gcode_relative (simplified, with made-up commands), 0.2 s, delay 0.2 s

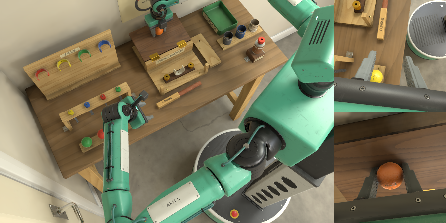R 697 -72 111, 6 -3 -100, -34 -94 1, 41. L 462 267 162, -5 -57 -82, -93 33 -17, 50. Base. Camera 101 572 1261, 25 -30 -92, -76 -65 0

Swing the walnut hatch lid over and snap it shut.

T1 G91 G1 X-18.9 Y7.3 Z16.7 A-1.5 B-3.7 C-0.1 S35.2
